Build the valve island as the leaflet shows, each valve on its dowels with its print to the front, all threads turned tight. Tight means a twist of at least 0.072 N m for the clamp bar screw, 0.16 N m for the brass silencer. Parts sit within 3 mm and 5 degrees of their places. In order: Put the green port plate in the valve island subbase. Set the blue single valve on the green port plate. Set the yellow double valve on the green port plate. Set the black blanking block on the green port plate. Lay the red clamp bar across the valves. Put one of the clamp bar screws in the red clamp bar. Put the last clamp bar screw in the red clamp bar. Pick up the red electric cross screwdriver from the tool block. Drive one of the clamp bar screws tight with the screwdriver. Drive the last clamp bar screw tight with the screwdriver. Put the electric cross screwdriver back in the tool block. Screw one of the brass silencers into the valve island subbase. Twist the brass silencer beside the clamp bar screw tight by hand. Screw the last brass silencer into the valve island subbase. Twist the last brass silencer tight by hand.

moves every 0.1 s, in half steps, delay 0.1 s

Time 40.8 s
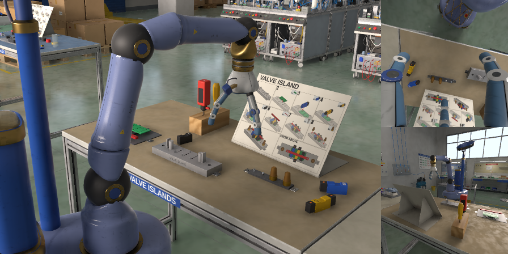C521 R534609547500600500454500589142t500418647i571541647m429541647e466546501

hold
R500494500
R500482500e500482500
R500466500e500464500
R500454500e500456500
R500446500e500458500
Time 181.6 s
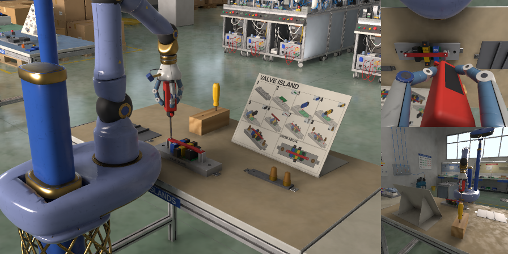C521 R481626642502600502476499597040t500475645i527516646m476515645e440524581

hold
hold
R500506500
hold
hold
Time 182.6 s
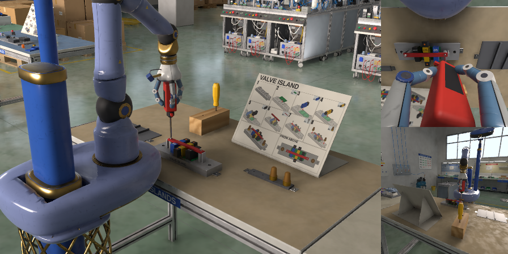C521 R481626642502600501476499597040t500475645i527516646m476515645e440524581

Rt501516494i463486479m536488479
hold
hold
hold
R499506499m536486478
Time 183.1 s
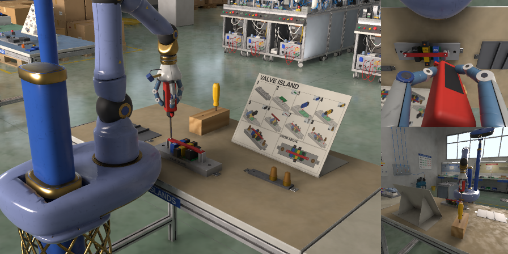C521 R481626642503600501475499597040t500476645i528515646m477516645e440524581

hold
Rt501515493i460488478m534484478
R500506500t501515494i458491478m532482479
Rt501514494i455494478m529478480
Rt501514494i453498478m526474480
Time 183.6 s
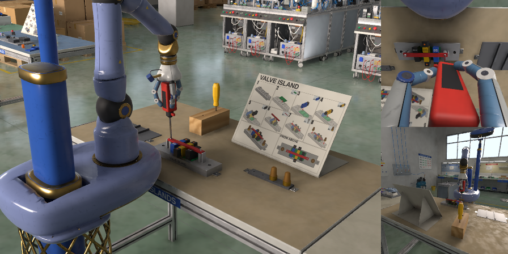C521 R481626642502600501474499597041t500477645i533508645m485525644e440524581

Rt501514494i452501478m524470480
Rt502514494i451502477m523469480
Rt502514494m523468480
R500504497501500499500t502514494i451503477m522467480
R500502497501488499500t502515493m522467480
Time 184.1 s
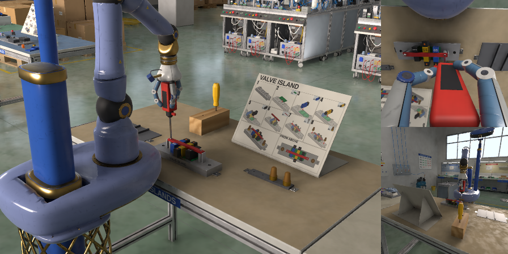C521 R481626642502600501473500596041t500477645i533508645m484524644e440524581

R500502497500480500500t502515493m522467480
R503500497500476500500t502516493m523468480
R503500497501476499500t502517493i453501478m524469480
R501500499501478499500t502517492
R501498499500484500500t502517492
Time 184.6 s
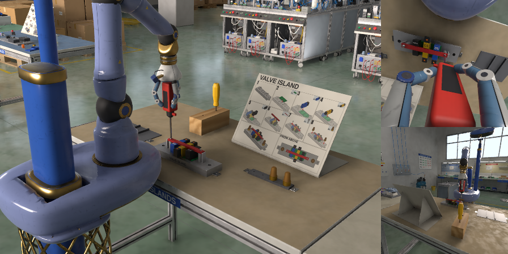C521 R481626642502600502451499587040t500476645i527513645m476518645e440524581

R503496500t502518492i458497478m530472478
R503490500t502518492
R503484500t502518492i460496479
R503480500t502518491m532474477
Rt500523487i469482481m534480480
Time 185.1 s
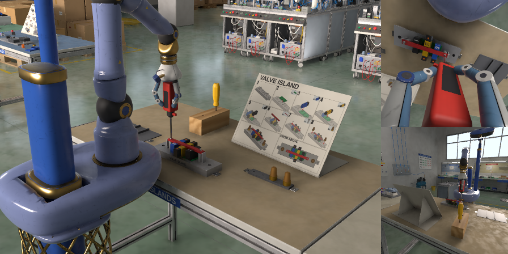C521 R481625642502600502445499584040t500476646i525515646m473514646e439524580

hold
hold
R497490497500502500500
R499492499
R500476500
